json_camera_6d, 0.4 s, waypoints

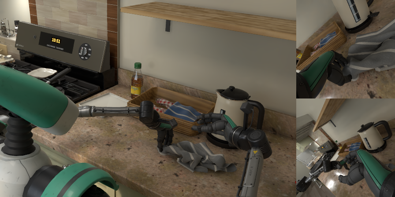R 163 81 1016, -90 4 43, 39 -36 85, 50, tips 15 14 125, 21 79 126, 4 79 126, -12 80 122, -28 81 109. L 67 192 1278, 1 91 41, -55 35 -76, 37, tips 15 -21 125, 21 -73 126, 4 -73 125, -13 -74 122, -27 -75 110. Base. Camera 1638, 4 -91 -42
{"right": {"position": [0.163, 0.081, 1.016], "rotation": [-0.192, -0.931, -0.310, 0.389, -0.362, 0.847], "gripper": 0.050, "thumb": [0.015, 0.014, 0.125], "index": [0.021, 0.079, 0.126], "middle": [0.004, 0.079, 0.126], "ring": [-0.012, 0.080, 0.122], "little": [-0.028, 0.081, 0.109]}, "left": {"position": [0.067, 0.192, 1.278], "rotation": [0.834, 0.219, -0.507, -0.552, 0.350, -0.757], "gripper": 0.037, "thumb": [0.015, -0.021, 0.125], "index": [0.021, -0.073, 0.126], "middle": [0.004, -0.073, 0.125], "ring": [-0.013, -0.074, 0.122], "little": [-0.027, -0.075, 0.110]}, "base": [0.000, 0.000, 0.000]}

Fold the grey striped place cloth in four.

{"right": {"position": [0.163, 0.081, 1.017], "rotation": [-0.192, -0.932, -0.307, 0.396, -0.360, 0.845], "gripper": 0.050, "thumb": [0.015, 0.014, 0.125], "index": [0.021, 0.079, 0.126], "middle": [0.004, 0.079, 0.126], "ring": [-0.012, 0.080, 0.122], "little": [-0.028, 0.082, 0.109]}, "left": {"position": [0.066, 0.199, 1.281], "rotation": [0.833, 0.219, -0.507, -0.552, 0.350, -0.757], "gripper": 0.037, "thumb": [0.015, -0.021, 0.124], "index": [0.021, -0.073, 0.126], "middle": [0.004, -0.074, 0.125], "ring": [-0.013, -0.074, 0.122], "little": [-0.027, -0.075, 0.110]}, "base": [0.000, 0.000, 0.000]}
